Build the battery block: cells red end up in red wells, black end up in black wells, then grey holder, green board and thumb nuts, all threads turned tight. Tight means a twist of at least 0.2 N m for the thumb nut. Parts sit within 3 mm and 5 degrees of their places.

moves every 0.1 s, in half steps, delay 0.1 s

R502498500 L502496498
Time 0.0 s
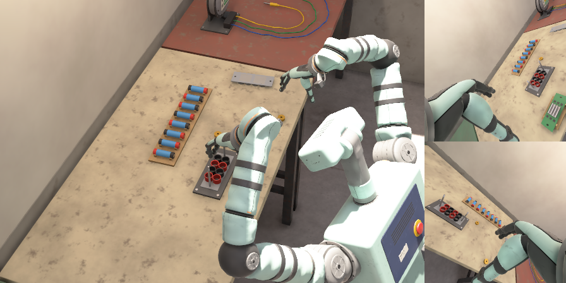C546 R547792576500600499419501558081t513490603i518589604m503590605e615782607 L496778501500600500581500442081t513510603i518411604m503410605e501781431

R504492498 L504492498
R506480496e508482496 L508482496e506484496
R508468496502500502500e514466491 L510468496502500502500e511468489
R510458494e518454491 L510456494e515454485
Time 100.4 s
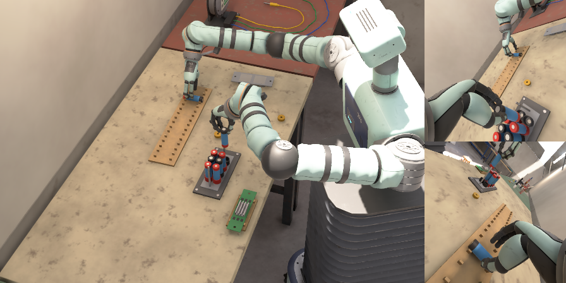C546 R466847646500600500468500405032t513517605i518561606m503562606e542809659 L493817569502600499581498441014t513475605i518448605m504448606e527760483

hold
R504502500 L504504498
R504510500 L504512500500500502500
R504516500 L504526500
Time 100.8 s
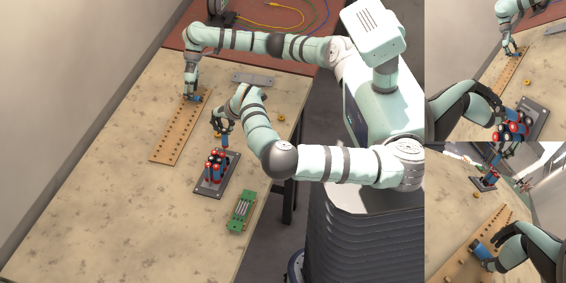C546 R466848646500600500468500405032t513517605i518561606m503562606e542809659 L493819569502600499581498441014t513475605i518448605m504448606e527761483

R504520502 L504540498502500502500
R504516500 L504548498502500502500
R504510498 L502548498
L502542498
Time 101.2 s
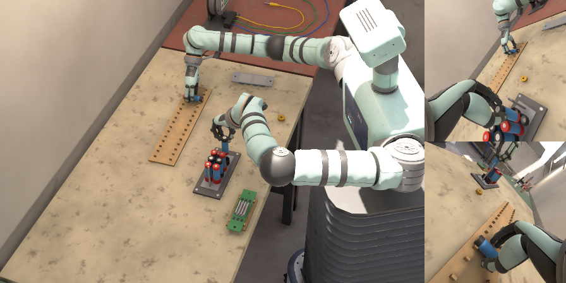C546 R466852646500600500468500405032t513517605i518561606m503562606e543811658 L493828569501600500581499441014t513475605i518448605m504448606e526766483

L504534498
L504524498
L504520498
L502514498
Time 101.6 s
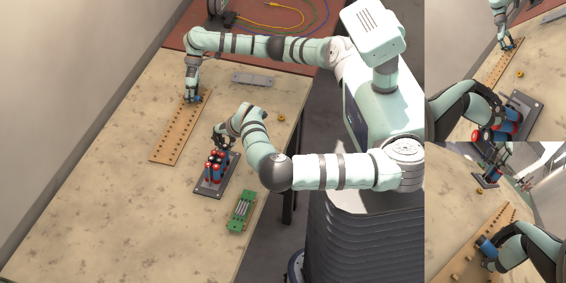C546 R466853646500600500468500405032t513517605i518561606m503562606e543812658 L493836569501600500581499441014t513475605i518448605m504448606e526772484

R502496498 L502508498
L502502498
hold
hold
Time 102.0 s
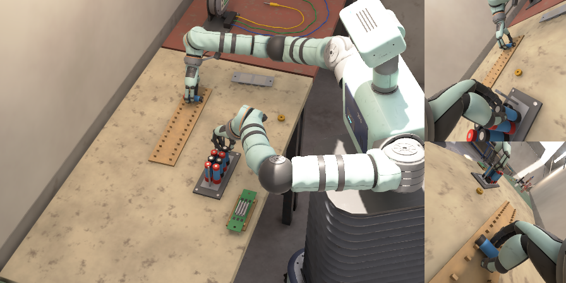C546 R466853646500600500468500405032t513517605i518561606m503562606e543812658 L493838569501600500581499441014t513475605i518448605m504448606e526774484

Rt500505500i500496500m501496500 Lt501489497i499506498m500505498
Rt500507500i500494500m501494500 Lt500496499i500502499m500502499
Ri500494500 Lt500501500i500499500m500499500
Rt500506500i500494500m500494500 Lt500501500i500499500
Rt500505500i500494500m500494500 Lt500502500i500498500m500498500
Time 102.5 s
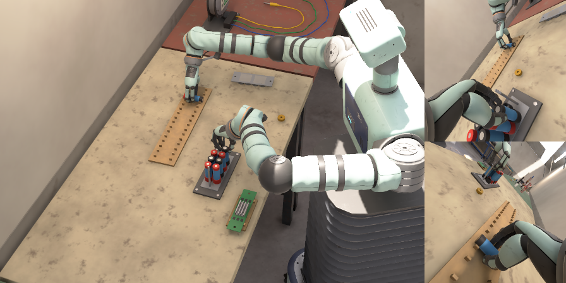C546 R466853646500600500468500405021t513523605i518556606m504557606e543812658 L493838569501600500581499441017t513477605i518447605m504447606e526774484

Rt500501500i500498500m500494500 Lt500502500i500498500m500497500
Rt500505499i500496499m500498499 Lt500505500i500495500m500493500
Rt501512496i499492497m500497498 Lt500505500i500494500m500493499
Rt502520493i499488496m500495497
